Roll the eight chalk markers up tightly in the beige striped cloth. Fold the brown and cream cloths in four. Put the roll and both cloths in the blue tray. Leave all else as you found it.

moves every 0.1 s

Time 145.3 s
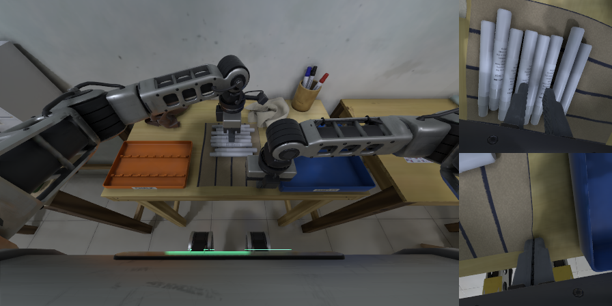C556 R522609294496600500600504499001e597550292 L501601334500600500499500400021e435550305 E500556

hold
hold
hold
hold
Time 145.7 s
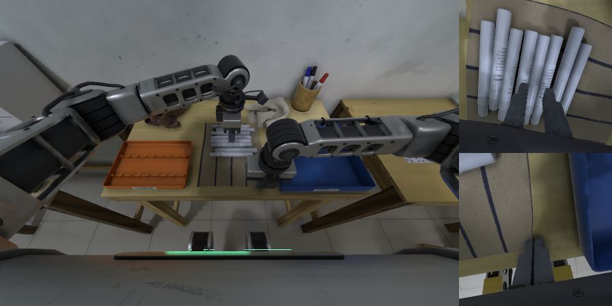C556 R522609294496600500600504499001e597550292 L501601334500600500499500400021e435550305 E500556

hold
hold
hold
hold
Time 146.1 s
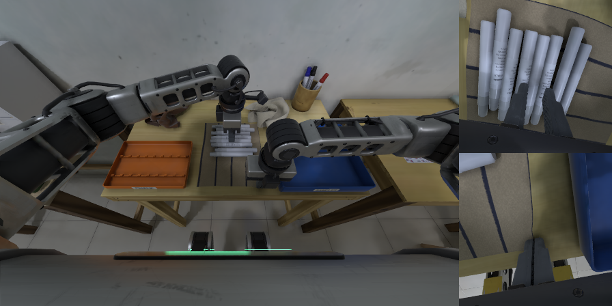C556 R522609294496600500600504499001e597550292 L501601334500600500499500400021e435550305 E500556

hold
hold
hold
hold
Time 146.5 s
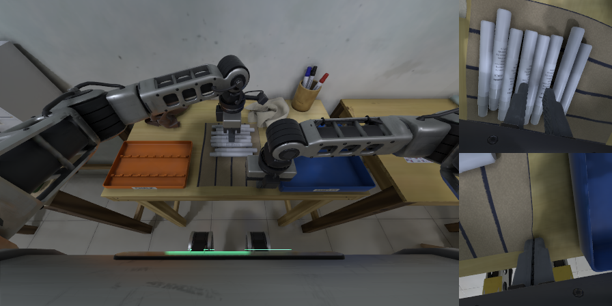C556 R522609294496600500600504499001e597550292 L501601334500600500499500400021e435550305 E500556

hold
hold
hold
hold
hold
